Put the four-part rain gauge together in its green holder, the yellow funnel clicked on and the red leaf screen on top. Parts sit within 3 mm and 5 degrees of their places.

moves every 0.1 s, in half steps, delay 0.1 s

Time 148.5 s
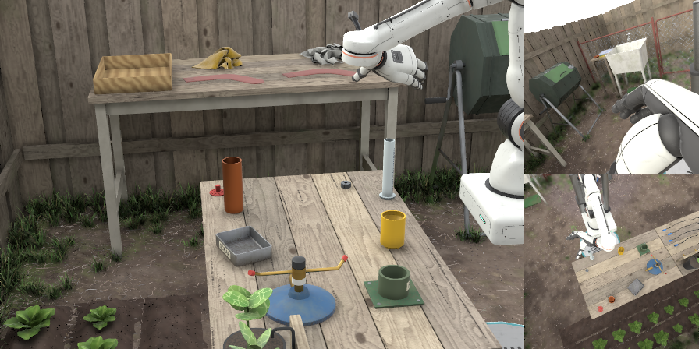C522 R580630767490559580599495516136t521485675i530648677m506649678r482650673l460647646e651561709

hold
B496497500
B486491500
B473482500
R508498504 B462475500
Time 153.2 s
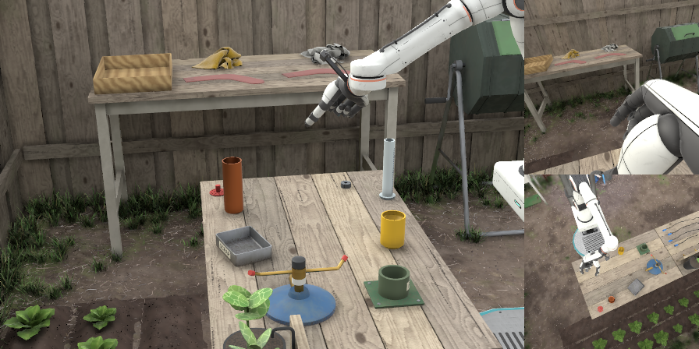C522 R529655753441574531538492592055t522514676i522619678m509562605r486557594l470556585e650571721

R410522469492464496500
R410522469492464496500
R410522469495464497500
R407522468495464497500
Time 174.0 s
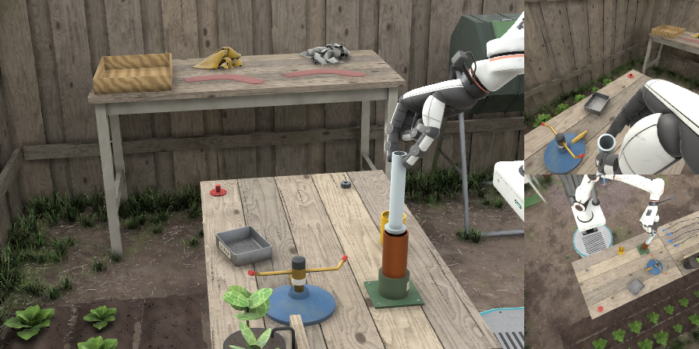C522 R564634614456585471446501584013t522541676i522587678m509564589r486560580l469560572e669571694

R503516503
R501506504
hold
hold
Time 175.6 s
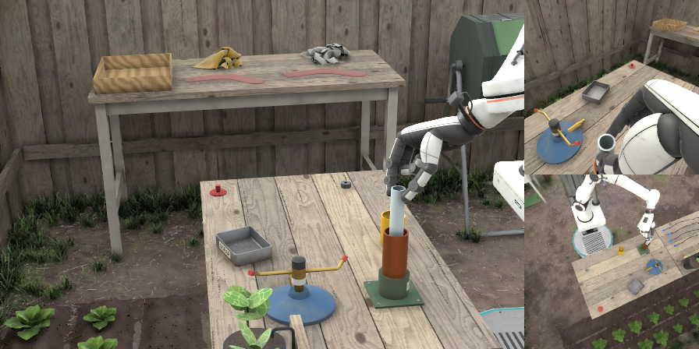C522 R565655614457585471446502584013t522541676i522587678m509564589r486560580l469560572e667573692

R503572501
R503552501
R503536503
R501516504
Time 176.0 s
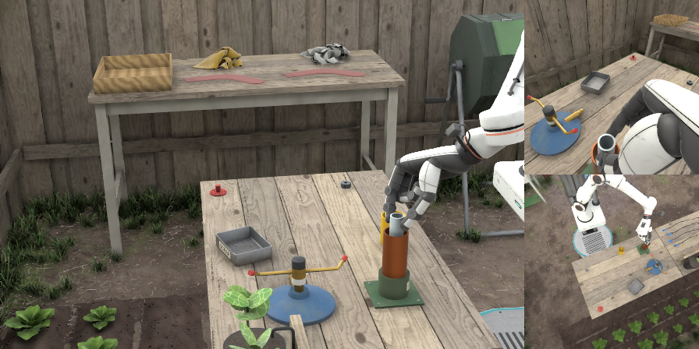C522 R565670614457585471446502584013t522541676i522587678m509564589r486560580l469560572e665576688

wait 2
R503498501
Ri502489497r499501499
Rt501510498i501496500m500499504
Rt500491503i501518504m498498533r500500502l501499501
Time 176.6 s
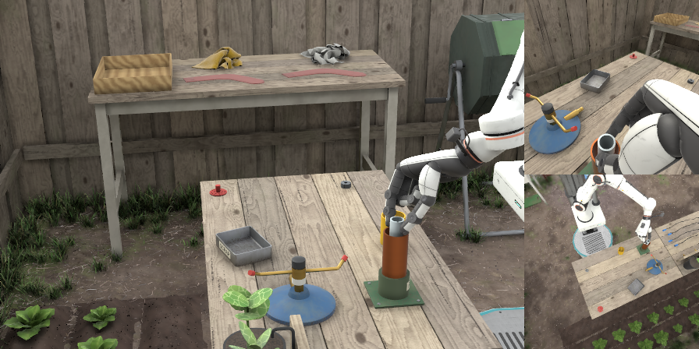C522 R565671614457585471446502584013t522542676i522587678m509564589r486560579l469560572e664576687

Rt499467504i504535504m497529574r500500505l501498503
Rt497449501i508547501m498574580r500498510l502496505
Rt500456497i506532498m499576551r500498507l500499507
Rt501474495i508525495m502550514r500499504l500499505
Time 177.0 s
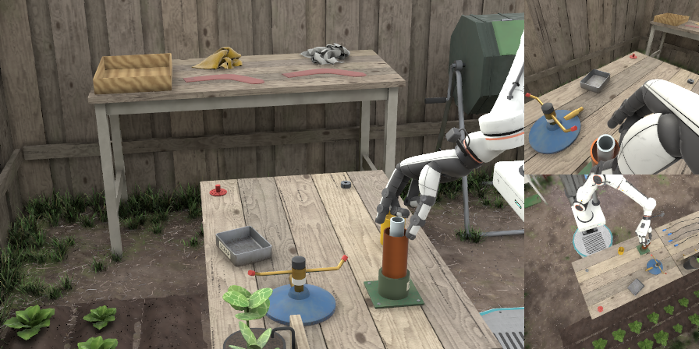C522 R565671614457586471446502584072t521512680i526622682m507589664r486560584l470557575e664576687

Rt501488497i505514497m502523500r500500503l500499503
Ri503510498m502514500r500500503l500500502
Rr500500503l501500502
Rr500500503l501500502
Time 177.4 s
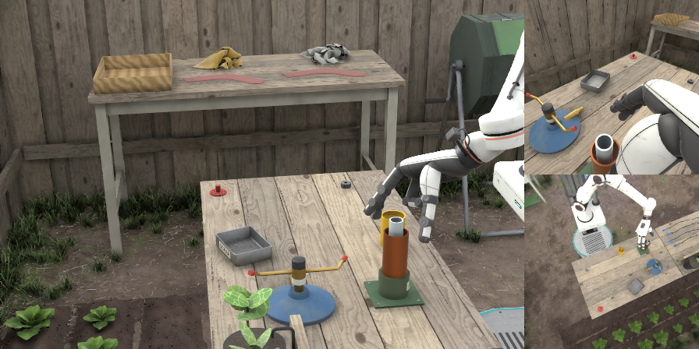C522 R565671614457586471446502584136t521485675i534648677m509645678r486558590l469556581e664576687

Rr500499502l501500502
Rl500500502
Ri500499501r500499501l500499502
hold
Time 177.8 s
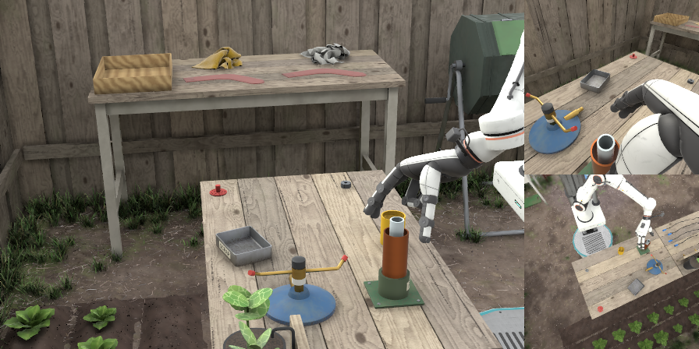C522 R565671614457586471446502584136t521484675i533648677m509649678r486558593l470556583e664576687

Ri501500500
Ri500501500
hold
hold
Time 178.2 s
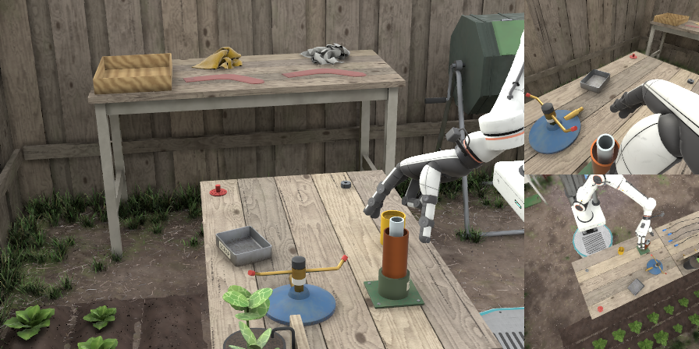C522 R565671614457586471446502584136t521484675i534648677m509649678r486557594l469555585e664576687

hold
R508478506t500501500i500495501m500499500
R515456514t500507501i500490501m500493500
R524444528500502500500t500511501i500486501m500488500
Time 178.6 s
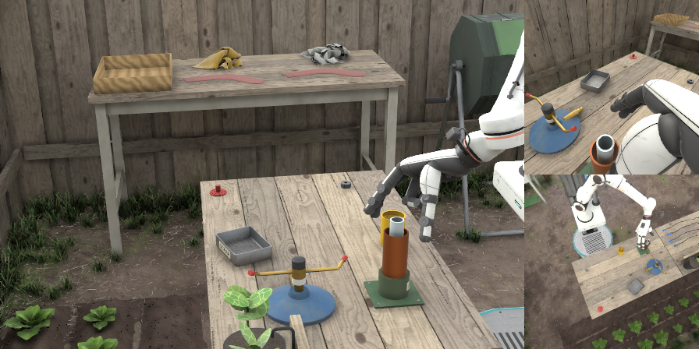C522 R565670614457586471446502584136t521485675i533647677m509649678r486557594l469555585e665575688

R528450541t500515501i500488500m500488500
R528476560500504500500t500513500i500489500m500488500
R527510580502508499500t500512500i500489500m500488500
R524534591502510499500t500511500i500490500m500488500
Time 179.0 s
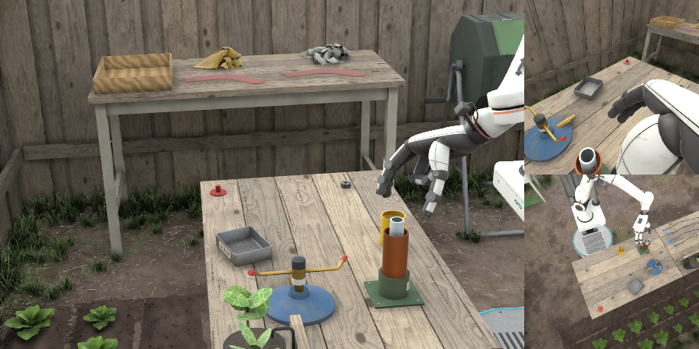C522 R571660623457585471448502585110t521501677i533631678m509635678r486557594l469555585e671569697

R523544594502510499500t500506500i500496500m500495500
R525550599502510499500t500504500i500498500m500495500
R525548599502510499500t500503500i500498500m500498500r500500499
R525548599502510499500t500501500i500499500r499500500
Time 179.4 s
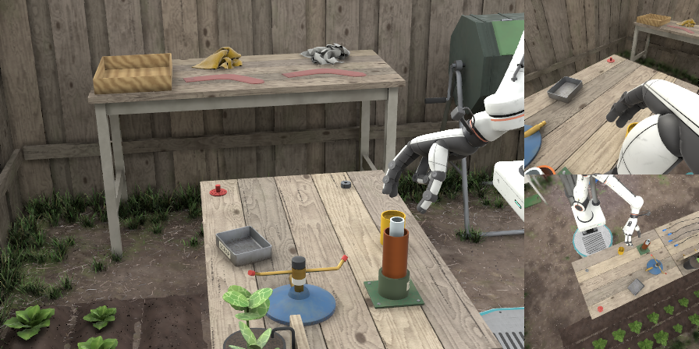C522 R575670643455586475453502588091t521511677i533622678m509624678r486557594l469555585e675565706

R523546596503510501500t500504500i500498500m500498500r500500499
R524544591503510501500t500499500i501500500m500499500r500500501
R521540583502508499500t500499500
R515530565502508499500i500501500
